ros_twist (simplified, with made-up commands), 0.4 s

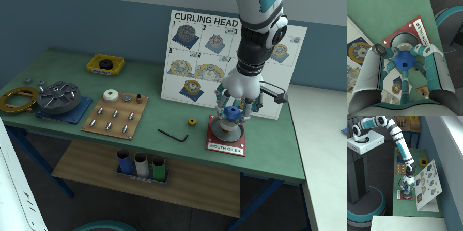R 644 -17 99, -1 0 -100, -67 74 0, 49, tips 0 -32 147, 31 -10 147, 19 26 147, -19 27 147, -31 -10 147. Base. Camera 231 -208 542, 45 49 -75, 76 -65 3

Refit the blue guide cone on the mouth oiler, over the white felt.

twist: {linear: {x: -0.001, y: 0.000, z: -0.022}, angular: {x: 0.01, y: 0.00, z: -0.21}}
gripper: {position: 0.034}
thumb: {thumb_x: 0.000, thumb_y: 0.000, thumb_z: 0.000}
index: {index_x: 0.000, index_y: 0.000, index_z: 0.000}
middle: {middle_x: 0.000, middle_y: 0.000, middle_z: 0.000}
ring: {ring_x: 0.000, ring_y: 0.000, ring_z: 0.000}
little: {little_x: 0.000, little_y: 0.000, little_z: 0.000}
cmd_vel: {linear: {x: 0.000, y: 0.000}, angular: {z: 0.000}}
